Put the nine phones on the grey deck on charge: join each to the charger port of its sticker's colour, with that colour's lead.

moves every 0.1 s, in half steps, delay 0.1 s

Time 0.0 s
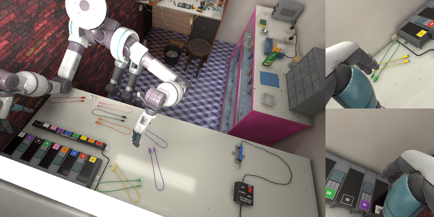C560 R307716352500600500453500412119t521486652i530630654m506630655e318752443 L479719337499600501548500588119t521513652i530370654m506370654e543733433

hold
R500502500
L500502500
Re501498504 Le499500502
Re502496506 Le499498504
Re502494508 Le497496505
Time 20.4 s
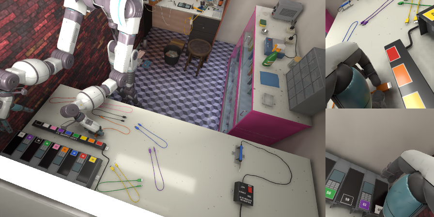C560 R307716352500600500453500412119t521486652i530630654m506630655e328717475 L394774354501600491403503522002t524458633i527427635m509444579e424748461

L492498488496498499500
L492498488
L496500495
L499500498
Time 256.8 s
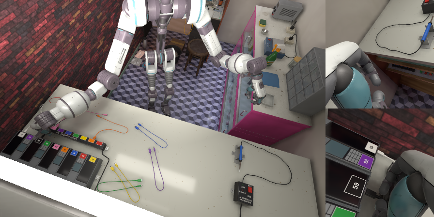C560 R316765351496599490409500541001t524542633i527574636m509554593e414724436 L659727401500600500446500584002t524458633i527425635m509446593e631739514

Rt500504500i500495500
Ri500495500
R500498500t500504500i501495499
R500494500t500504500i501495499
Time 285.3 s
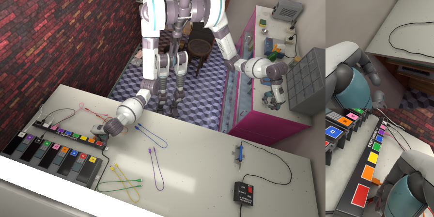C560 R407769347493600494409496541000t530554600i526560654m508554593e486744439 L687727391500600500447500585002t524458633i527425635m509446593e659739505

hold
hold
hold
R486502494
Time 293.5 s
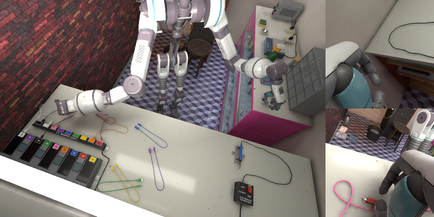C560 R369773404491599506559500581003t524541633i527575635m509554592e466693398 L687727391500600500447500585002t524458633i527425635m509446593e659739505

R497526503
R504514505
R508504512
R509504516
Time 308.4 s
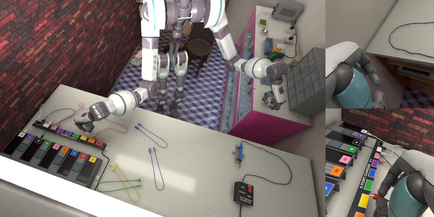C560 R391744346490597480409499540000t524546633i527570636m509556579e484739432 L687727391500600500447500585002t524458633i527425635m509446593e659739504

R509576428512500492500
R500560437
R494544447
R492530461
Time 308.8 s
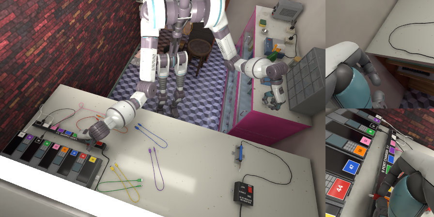C560 R394760330495599488408500540000t524546633i527570636m509556579e480731422 L687727391500600500447500585002t524458633i527425635m509446593e659739504

R492520473
R493510485
hold
hold
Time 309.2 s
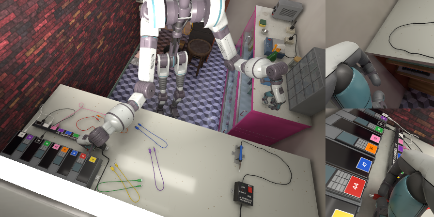C560 R392763326495599488408501540000t524546633i527570636m509556579e478729420 L687727391500600500447500585002t524458633i527425635m509446593e659739504

R498498501500500500500
hold
hold
R500498492508508498500
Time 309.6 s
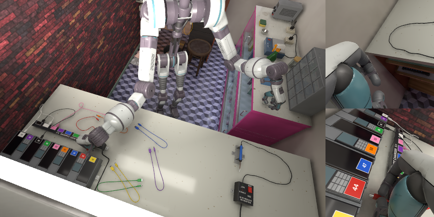C560 R392763326495599488408501540000t524546633i527570636m509556579e478729420 L687727391500600500447500585002t524458633i527425635m509446593e659739504

R497494484513514496500
R495492485510512497500
R498500492
R499502498
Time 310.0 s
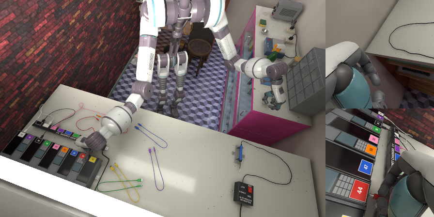C560 R392762324496600494412499547000t524546633i527570636m509556579e475722414 L687727391500600500447500585002t524458633i527425635m509446593e659739504

hold
hold
hold
hold
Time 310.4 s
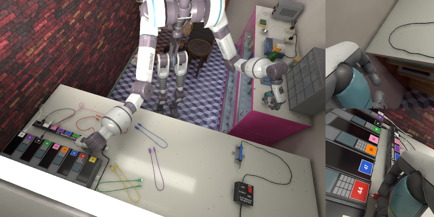C560 R392762324496600494412500547000t524546633i527570636m509556579e474721414 L687727391500600500447500585002t524458633i527425635m509446593e659739504

hold
R500500500499498498500
hold
R499502498
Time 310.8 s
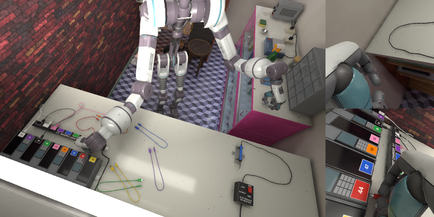C560 R392762323497600494411500546000t524546633i527570636m509556579e474721414 L687727391500600500447500585002t524458633i527425635m509446593e659739504

R499502496
R498500494
R498500494
Rt503508496i502492495m500500499
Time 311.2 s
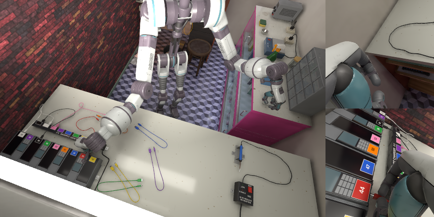C560 R392763323497600494411500546000t524546633i527570636m509556579e474721414 L687727391500600500447500585002t524458633i527425635m509446593e659739504

Rt502507497i501493496
Rt503508496i502492495
Rt503509495i502491494
R499500498t503512494i502488493m500500501
R498500494500498500500t503515493i502486492
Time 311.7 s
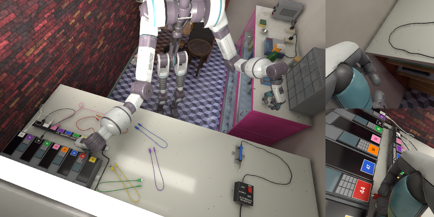C560 R392763323497600494411500546000t524546633i527570636m509556578e474721414 L687727391500600500447500585002t524458633i527425635m509446593e659739504

R498500492t503513493i503487492
R497500490t504514493i503486492
R496500489t504515492i503485491
hold
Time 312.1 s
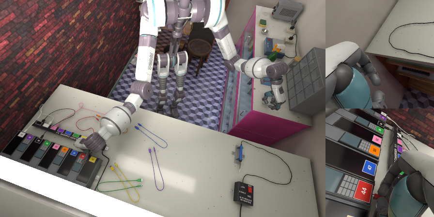C560 R391762322497600494411500545000t523546633i528570636m509556579e473720413 L687727391500600500447500585002t524458633i527425635m509446593e659739504

hold
R500502494
hold
hold
R498502492
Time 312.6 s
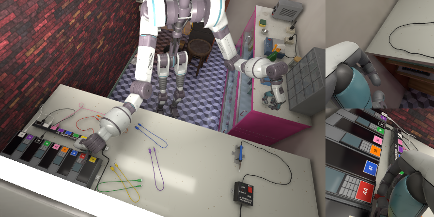C560 R391762321497600494411500545000t523547633i529570636m509556579e473720413 L687727391500600500447500585002t524458633i527425635m509446593e659739504

R497502490t506520489i503480487
R496502489t506521488i503479486
R496500489t507522487i504478485
hold
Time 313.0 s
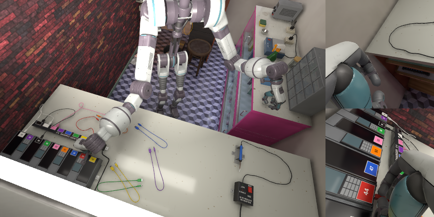C560 R391762321497600494411500545000t522547633i527570636m509556579e472719412 L687727391500600500447500585002t524458633i527425635m509446593e659739504

hold
R500502492
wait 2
R499500496
R500500500t506517491i504483490
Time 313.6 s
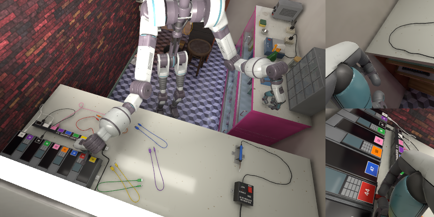C560 R391762320497600494411500545000t522547633i527570636m509556579e472719412 L687727391500600500447500585002t524458633i527425635m509446593e659739504

R500502500t502506497i501494497
R500502500t500499500i500501500
hold
Rt500499500i500501500
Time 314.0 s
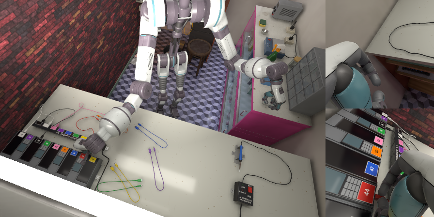C560 R391762320497600494411500545000t522546633i527571636m509556579e473719412 L687727391500600500447500585002t524458633i527425635m509446593e659739504

Rt500499500i500501500
Rt500497500i499503500
Rt501493500i499507499m500499504
Rt502494500i500505499m500498508
Rt502497500i500502499m500498509
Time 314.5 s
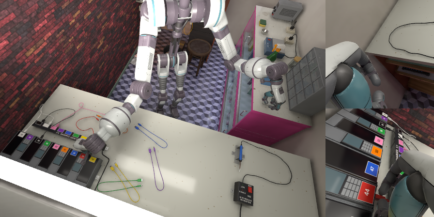C560 R391762320497600494411500545003t522542633i526575636m509556580e472719412 L687727391500600500447500585002t524458633i527425635m509446593e659739504

R501496502m500500507
R500480508m500500506
R500464519500498500500
R498456547500486500500
